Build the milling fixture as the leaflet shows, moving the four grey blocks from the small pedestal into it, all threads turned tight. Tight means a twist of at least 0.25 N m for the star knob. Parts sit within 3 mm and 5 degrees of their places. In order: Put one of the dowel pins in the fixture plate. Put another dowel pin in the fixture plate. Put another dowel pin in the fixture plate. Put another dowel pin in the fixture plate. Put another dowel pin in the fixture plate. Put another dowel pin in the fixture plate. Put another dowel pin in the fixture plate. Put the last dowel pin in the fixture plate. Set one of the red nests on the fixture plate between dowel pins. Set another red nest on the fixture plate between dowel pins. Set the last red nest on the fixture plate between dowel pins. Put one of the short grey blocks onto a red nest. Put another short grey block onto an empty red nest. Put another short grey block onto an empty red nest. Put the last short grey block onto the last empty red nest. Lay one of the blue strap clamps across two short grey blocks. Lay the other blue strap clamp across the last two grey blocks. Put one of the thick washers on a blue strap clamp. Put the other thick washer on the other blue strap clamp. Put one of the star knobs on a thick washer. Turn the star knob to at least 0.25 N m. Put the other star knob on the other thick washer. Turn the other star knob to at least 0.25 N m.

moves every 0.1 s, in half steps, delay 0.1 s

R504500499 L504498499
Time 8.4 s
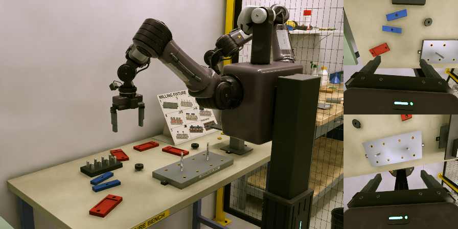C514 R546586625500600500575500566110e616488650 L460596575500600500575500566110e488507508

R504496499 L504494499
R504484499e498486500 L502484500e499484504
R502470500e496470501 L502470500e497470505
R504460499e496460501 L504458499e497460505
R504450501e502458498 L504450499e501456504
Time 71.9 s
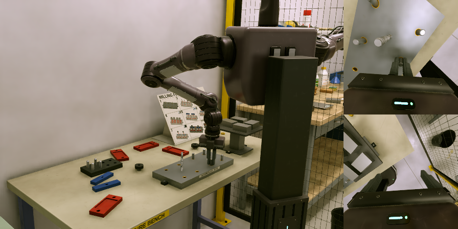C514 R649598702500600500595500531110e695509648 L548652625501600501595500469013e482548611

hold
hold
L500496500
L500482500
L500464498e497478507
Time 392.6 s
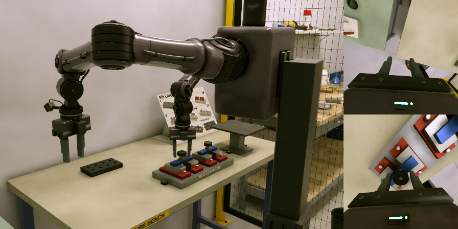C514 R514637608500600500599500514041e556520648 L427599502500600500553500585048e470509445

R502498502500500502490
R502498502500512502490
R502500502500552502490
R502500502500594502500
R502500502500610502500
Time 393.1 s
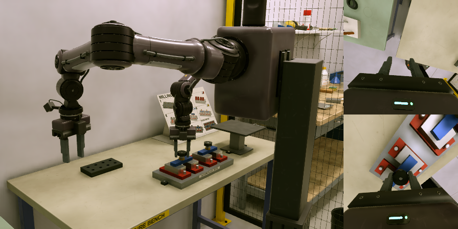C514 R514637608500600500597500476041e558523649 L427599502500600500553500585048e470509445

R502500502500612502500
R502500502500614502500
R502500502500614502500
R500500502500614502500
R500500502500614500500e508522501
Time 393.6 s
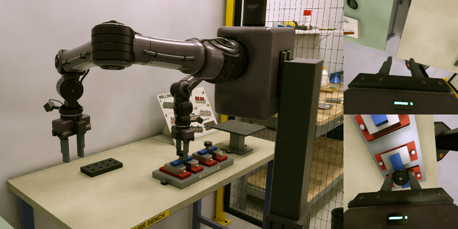C514 R514637608500600500525500403041e563531650 L427599502500600500553500585048e470509445

R500500502500612500500
R500500502500612500500
R500500502500614500500
R500500502500614500500e506516499
R502500502500614500500
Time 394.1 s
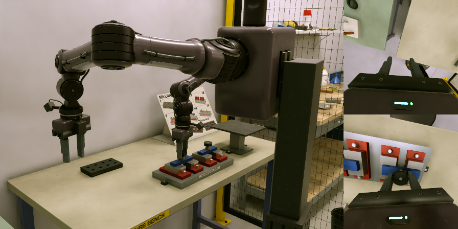C514 R514637608500600500434500424041e566536651 L427599502500600500553500585048e470509445

R502500502500614500500
R503500504500612500500
R503500504500612500500
R503500504500614500500e504514497
R503500504500614500500
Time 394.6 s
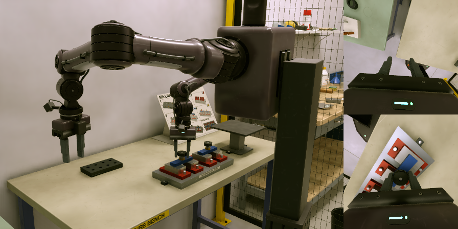C514 R514637608500600500405500532041e569541650 L427599502500600500553500585048e470509445

R503500504500614500500
R502500502500608500500
R502500502500584500500
R502500502500558500500e498504498
R502500502500550500500e490488502
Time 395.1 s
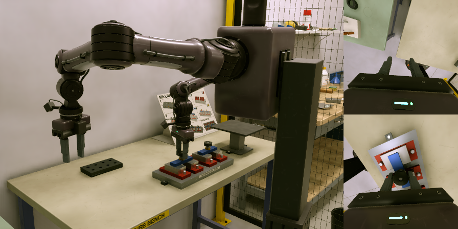C514 R514637608500600500458500591041e571545649 L427599502500600500553500585048e470509445

R502500502500548500500
R502500502498548500500e496494501
R502500502498550500500
R502500502500550500500
R502500502500546500500
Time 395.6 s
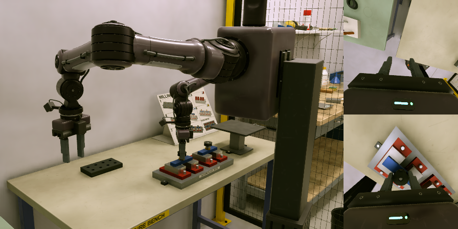C514 R514637608500600500501500600041e570544650 L427599502500600500553500585048e470510445

R502500502500530500500
hold
hold
R502500502500502500517
hold
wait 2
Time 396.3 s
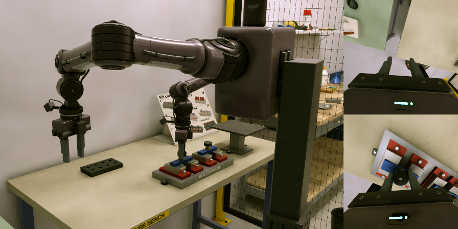C514 R514637608500600500517500599041e570545649 L427599502500600500553500585048e470510445

hold
hold
R504494499
R504478499e497484505
R504460499e492462510
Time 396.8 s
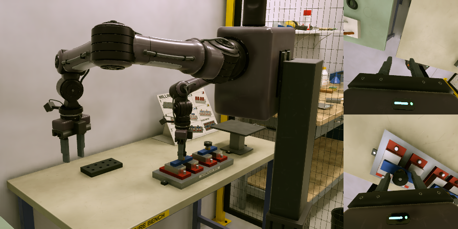C514 R514635608500600500518500598058e570543650 L427599502500600500553500585048e470509445

R504438499e488444512
R502420500e488432512
R502404500e490412512
R505398505500500500500e498404509 Le495500507
R511414526e520414507
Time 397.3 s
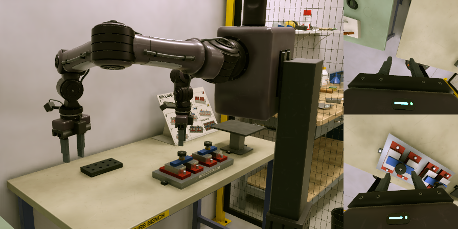C514 R514616609500600500518500598058e569523653 L427599502500600500553500585048e470510445

R520438551e540430509 L504498499
R527468578e557448510
R530492596e565474510
R528508595e556496508
R525514581
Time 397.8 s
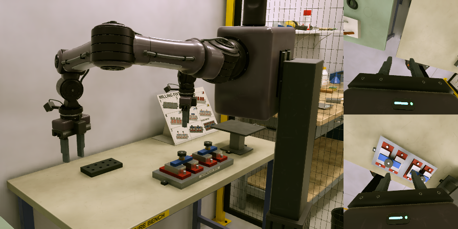C514 R520605627500600500518500598058e585512656 L427599502500600500553500585048e470510445

R520516561
R514518544
R511514528
R507508517
R505504507
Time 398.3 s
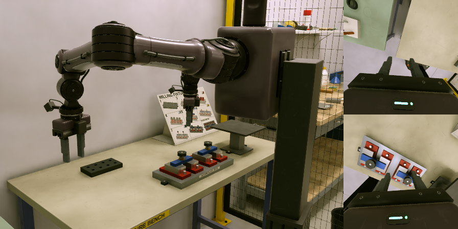C514 R523610641500600500518500598058e591514656 L427599502500600500553500585048e470510445

hold
hold
hold
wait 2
R500498498
hold
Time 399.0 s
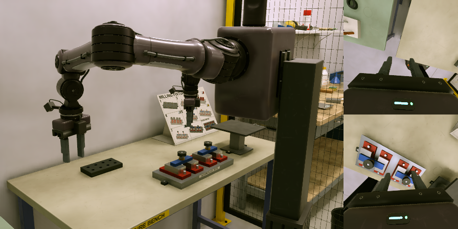C514 R523610641500600500518500598058e591514656 L427599502500600500553500585048e470510445

hold
hold
hold
hold
hold
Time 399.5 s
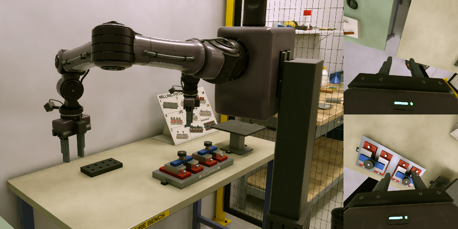C514 R523610641500600500518500598058e590514656 L427599502500600500553500585048e470510445

hold
hold
hold
hold
hold
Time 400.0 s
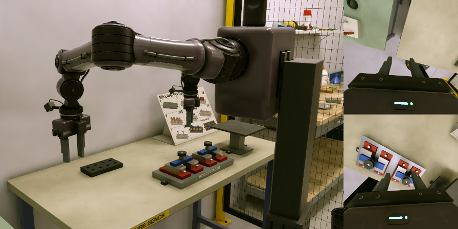C514 R523610641500600500518500598058e590514656 L427599502500600500553500585048e470510445

done
